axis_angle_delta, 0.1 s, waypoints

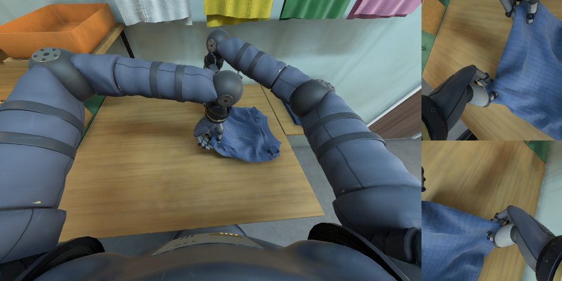R 600 -29 900, -6 -39 -92, 13 91 -39, 5, tips 16 41 122, 21 61 125, 4 62 124, -13 58 122, -27 58 109. L 405 -37 898, -18 -34 -92, -43 -81 39, 4, tips 17 -41 122, 21 -60 125, 4 -59 125, -13 -55 122, -28 -56 109. Base. Head -3 54. Camera 123 -4 1298, 58 -3 -81, -5 -100 0

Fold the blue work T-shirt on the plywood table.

right position: 0.3 -1.3 2.7; gripper: 0.0; thumb: 0.1 1.3 -0.5; index: 0.0 -1.0 -0.3; middle: 0.0 -0.2 -0.1; ring: 0.0 0.0 -0.1; little: 0.0 0.1 0.0
left position: -0.3 -1.2 2.7; rotation: -0.30 0.91 -0.27 0.1; gripper: 0.0; thumb: 0.1 -1.5 -0.6; index: -0.1 1.2 -0.4; middle: 0.0 0.5 -0.2; ring: 0.0 0.1 0.0; little: 0.0 0.0 0.0
base: 0.0 0.0 0.0
head: 0.1 0.0
